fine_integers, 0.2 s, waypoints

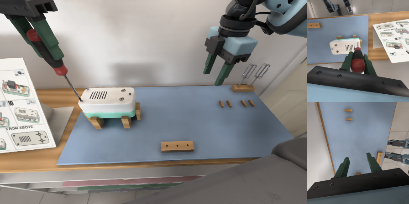R 440 -278 209, 0 0 -100, -100 0 0, 52. L 501 137 306, 0 1 -100, 50 87 1, 31. Base. Head -15 48. Camera 191 -20 428, 65 -17 -74, -26 -97 0
43982,-27806,20868,22194,-22174,-43,5190,50065,13730,30623,8043,30350,135,3090,0,0,0,-2601,8381

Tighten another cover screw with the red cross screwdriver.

43964,-27805,20857,22214,-22181,-64,5190,50027,13742,31239,3113,31252,139,1781,1,-3,1,-2595,8380
